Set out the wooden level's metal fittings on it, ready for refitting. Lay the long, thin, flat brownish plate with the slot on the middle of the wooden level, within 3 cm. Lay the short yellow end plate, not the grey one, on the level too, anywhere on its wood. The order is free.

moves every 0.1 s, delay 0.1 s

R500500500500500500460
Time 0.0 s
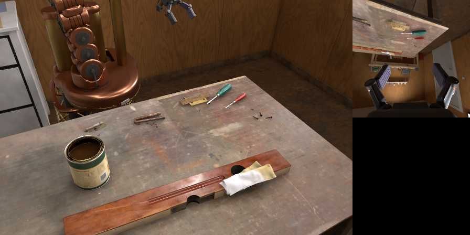C539 R513606538549567445571505570096e430539557

R500502498502501499460
R500505495505503497460
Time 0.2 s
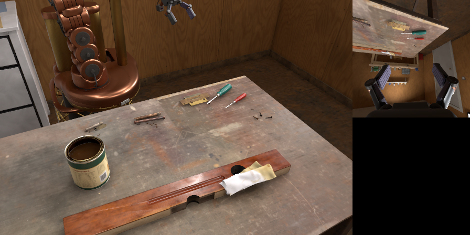C539 R513606538550568446571504570091e430539556

R500509491509506496460
R500512488512508495460
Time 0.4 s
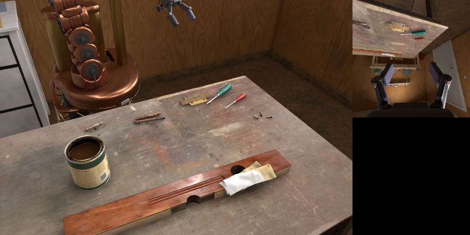C539 R513608536550569448574497567075e430539555

R500514486514509495500
R500514486515510494500
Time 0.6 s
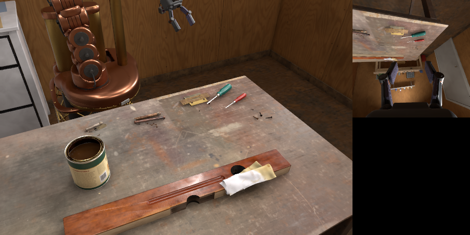C539 R513611533549572451578488561056e430539552

R500514486515510494500
R499513486515510494500
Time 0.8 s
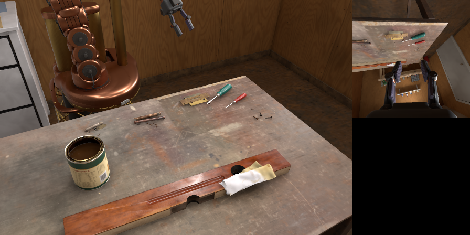C539 R513614530549575455582479553043e430539549

R500513486515510494500
R500514486515511495500
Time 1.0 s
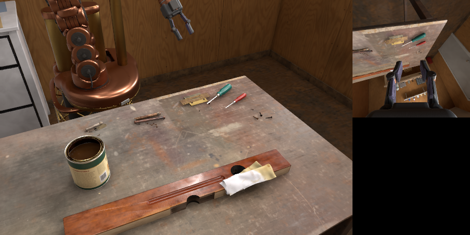C539 R513617527549578460584469544043e430540545

R500514486515511496500
R500514486515511496500
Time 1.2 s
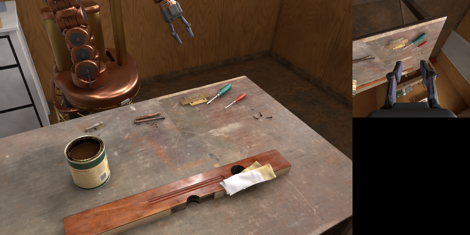C539 R513620525548580465587462533043e431540541

R499514485515511496500
R500514486515512496500
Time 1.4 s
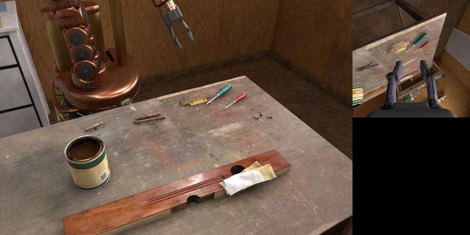C539 R513623522548582470588457522043e431541537

R500514486515512497500
R500514486514512498500
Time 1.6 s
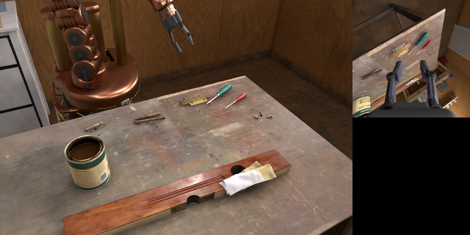C539 R513626519547584475588453509043e432542532

R500514485514512498500
R500514486514512498500
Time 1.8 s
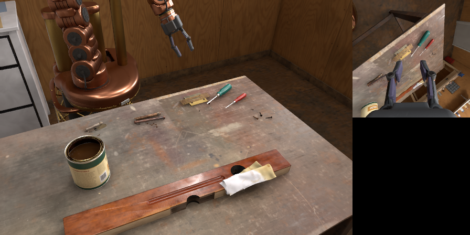C539 R513629516547586479587452496043e433543527

R500514486514512498500
R500514486514512498500
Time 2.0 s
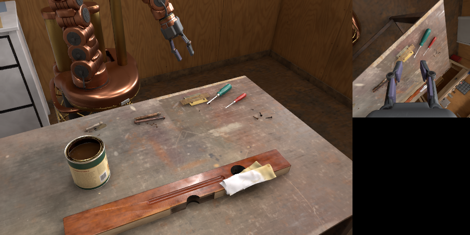C539 R513632513546587484586451483043e434545522

R500514485515513499500
R500514486515513500500
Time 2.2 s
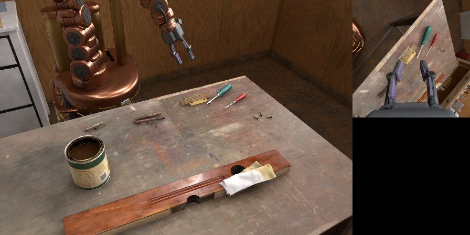C539 R513636510546588489583453470043e434547516

R500514486514512500500
R500514486513512500500
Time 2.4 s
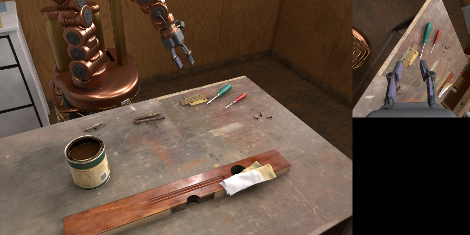C539 R513639507545589495580457458043e435549510

R500514486514513501500
R500514486514513501500
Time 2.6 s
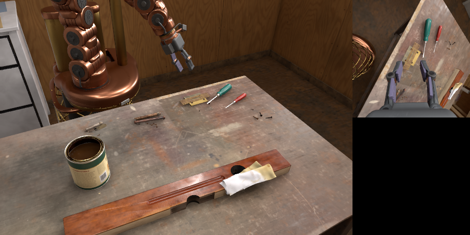C539 R514642504544590500575462446043e435552505

R500514486514513502500
R499514486513513502500
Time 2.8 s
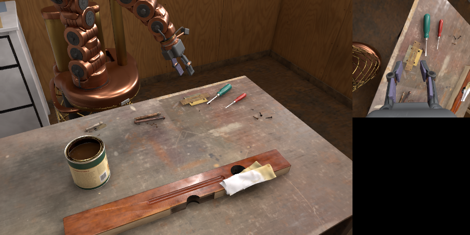C539 R514645501544590505570469436043e436555499

R500515486513513503500
R500514486513513503500
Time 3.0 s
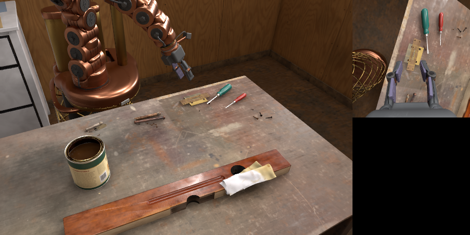C539 R513648498543590510564478427043e436558494

R501513486513512503500
R500512486512512503500
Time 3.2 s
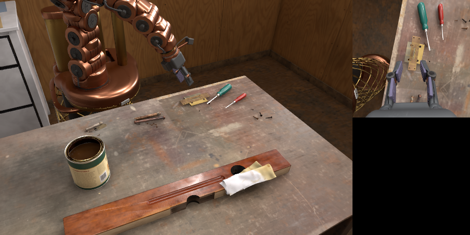C539 R513651495542590515558486419044e437561488

R500512489511511503500
R500510491509509503500
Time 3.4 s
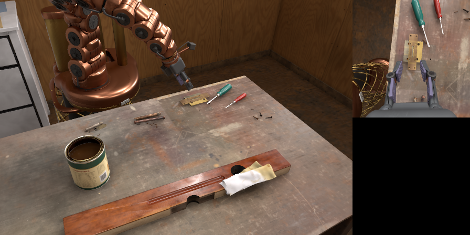C539 R514653492541589519551495414043e437564484

R500506494506506502500
hold
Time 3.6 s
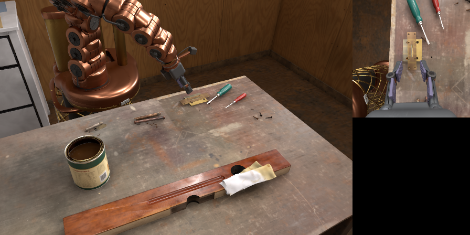C539 R514655491541589522547500412043e438566482

hold
hold
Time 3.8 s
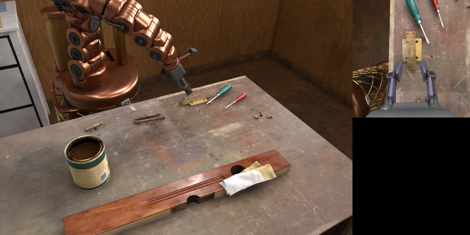C539 R514655491541589522546500411043e438566482

hold
R500509500
R499519500
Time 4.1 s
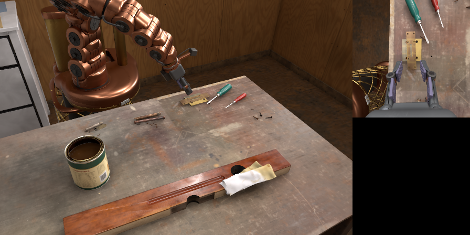C539 R514655491541589522546500411043e438567482

R499526499
R499526499
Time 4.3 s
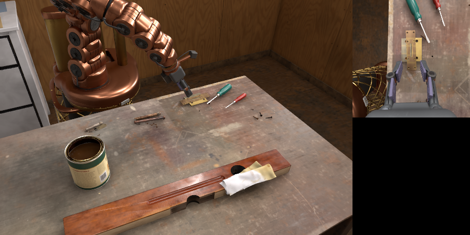C539 R513660491541589522547500412043e440570480

R499522500
R498515501
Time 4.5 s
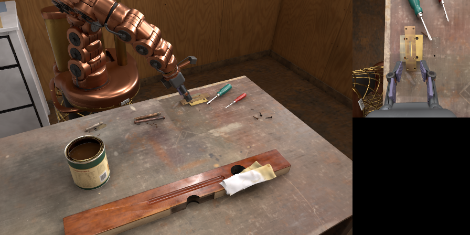C539 R514666490541589522547500412043e441573479

R499507500
hold
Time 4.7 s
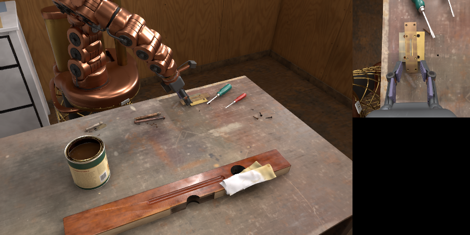C539 R513668491541589522547501412043e442573478

hold
hold
hold
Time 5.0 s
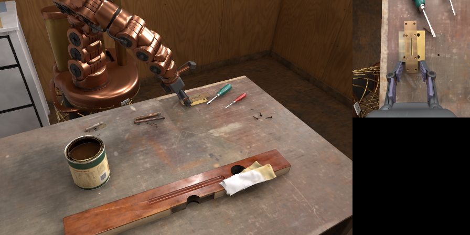C539 R513668490541589522547500412043e442573478

R500500500500500500460
R500500500500500500460
R500500500500500500460
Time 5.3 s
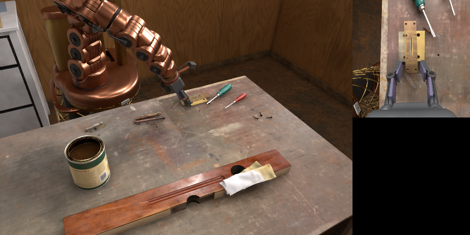C539 R513668491541589522547500412040e442573478

R500500500500500500460
hold
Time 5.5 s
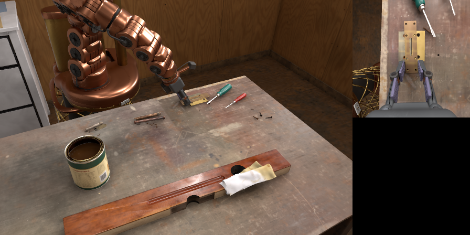C539 R513668491541589522547500412031e442573478

hold
hold
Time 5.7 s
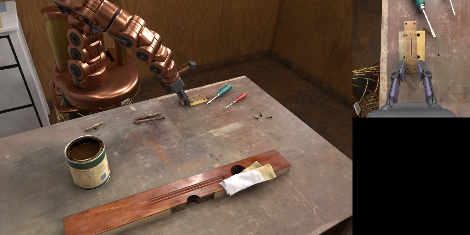C539 R513668491541589522547500412031e442573478

hold
hold
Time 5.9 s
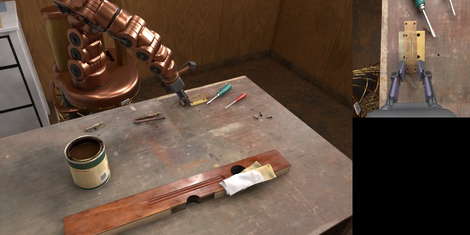C539 R513668491541589522547500412030e442573478

hold
R500489499
R500477497
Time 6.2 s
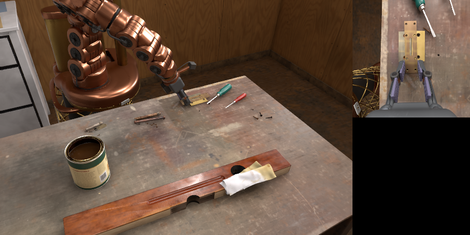C539 R513668491541589522547500412030e441573479

R499468489500501500500
R497466480500502500500
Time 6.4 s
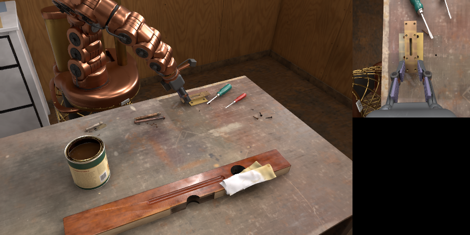C539 R513662489541589521546500411030e438569480

R496472466500503500500
R495482453500504501500
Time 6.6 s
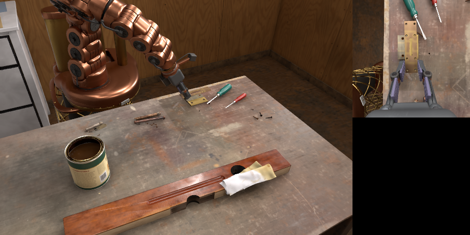C539 R512655484542589520545500411030e435567478

R494492446500505501500
R494497444499506501500
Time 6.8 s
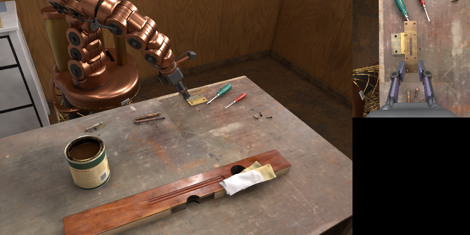C539 R511651473542589520542500409030e433568474

R494499444499506501500
R495499445499505501500
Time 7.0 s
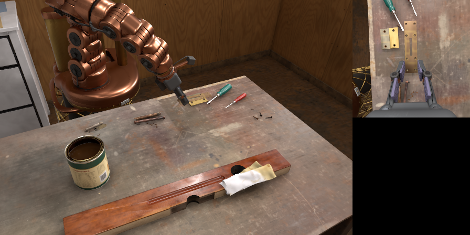C539 R510651462542589518538501408030e433570470

R494499445499505501500
R494500444499506501500
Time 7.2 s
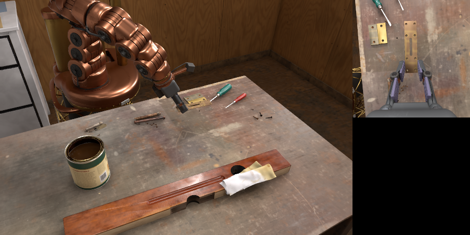C539 R508650450543589517535501406030e434572466

R494500443498506501500
R494499444498506501500e519505484
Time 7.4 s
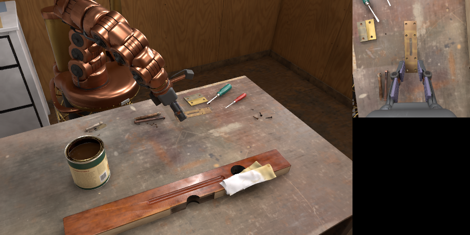C539 R507650438543589515531501405030e436574463

R494500445498506501500e522504482
R494500446499505501500e522505479
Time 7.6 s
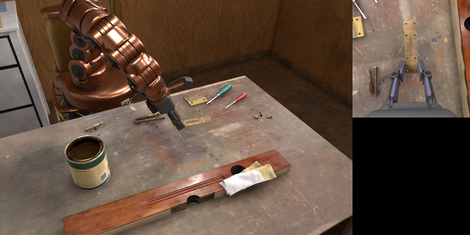C539 R505649427543589513528501404030e441575459

R495499448499505500500e520508475
R495500450499505501500e519513475
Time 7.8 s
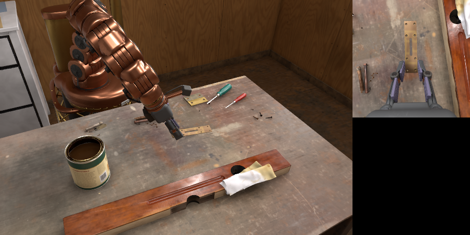C539 R504649415543589512524501403030e446577454

R495500451499505500500e514517472
R495501454499505500500e512521470
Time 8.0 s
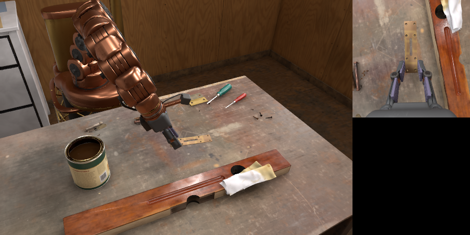C539 R503648406543590510521501402030e449580448

R495502456499504500500e507524470
R497503464499503500500e503523473
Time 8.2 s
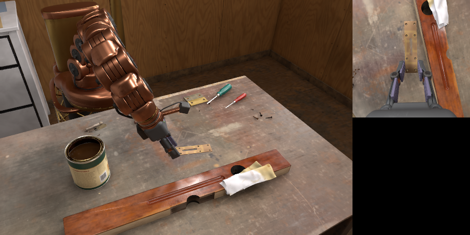C539 R501648396543590508518500402030e451585442

R496507471500503500500e499522476
R497507474500503499500e497526478
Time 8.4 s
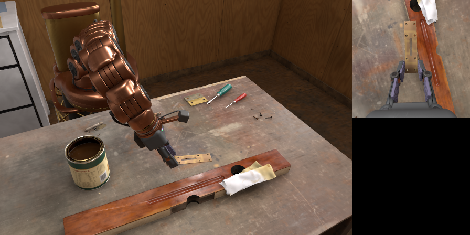C539 R501649389543590507516500401030e451590437

R497508475500503499500e496530477
R498516477e493531478
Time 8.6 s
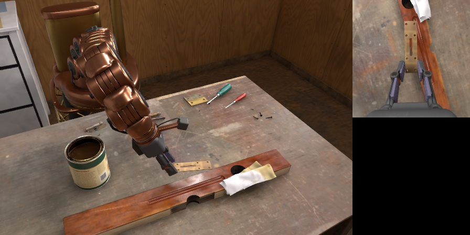C539 R500650383543590506514500401030e451597432

R498524480500502499500e491527480
R498526487e490513488
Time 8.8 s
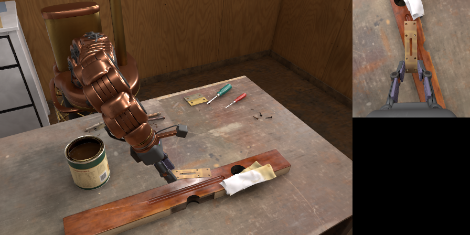C539 R500654379543590506513500401030e449603427

R499520495e491499495
R499511499e495493500
